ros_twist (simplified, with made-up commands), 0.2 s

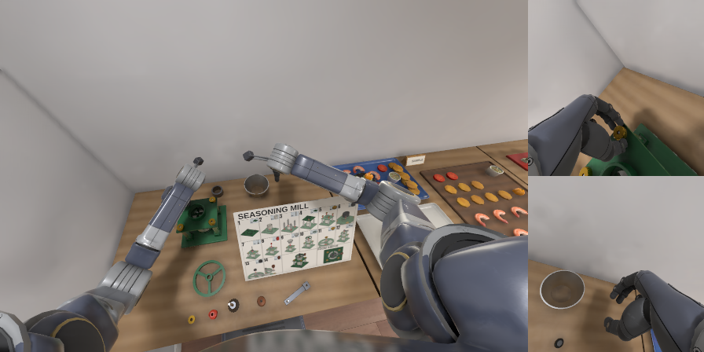R 524 -139 222, 0 0 -100, 93 -36 0, 32, tips 15 23 124, 24 70 125, 6 70 126, -10 40 66, -21 39 59. L 511 252 135, 0 0 -100, -32 -95 0, 21, tips 15 -28 125, 24 -63 126, 6 -64 125, -10 -40 66, -21 -39 60. Base. Camera 109 -13 762, 61 -10 -79, -17 -99 0

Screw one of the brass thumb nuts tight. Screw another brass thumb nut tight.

right_twist: {linear: {x: 0.000, y: 0.000, z: 0.000}, angular: {x: 0.00, y: 0.00, z: 0.00}}
right_gripper: {position: 0.031}
right_thumb: {thumb_x: 0.000, thumb_y: 0.000, thumb_z: 0.000}
right_index: {index_x: 0.000, index_y: 0.000, index_z: 0.000}
right_middle: {middle_x: 0.000, middle_y: 0.000, middle_z: 0.000}
right_ring: {ring_x: 0.000, ring_y: 0.000, ring_z: 0.000}
right_little: {little_x: 0.000, little_y: 0.000, little_z: 0.000}
left_twist: {linear: {x: -0.004, y: -0.001, z: 0.003}, angular: {x: 0.00, y: 0.00, z: -0.05}}
left_gripper: {position: 0.005}
left_thumb: {thumb_x: 0.000, thumb_y: 0.006, thumb_z: 0.000}
left_index: {index_x: 0.000, index_y: 0.006, index_z: -0.002}
left_middle: {middle_x: 0.000, middle_y: 0.005, middle_z: 0.000}
left_ring: {ring_x: 0.000, ring_y: 0.000, ring_z: 0.000}
left_little: {little_x: 0.000, little_y: 0.000, little_z: 0.000}
cmd_vel: {linear: {x: 0.000, y: 0.000}, angular: {z: 0.00}}
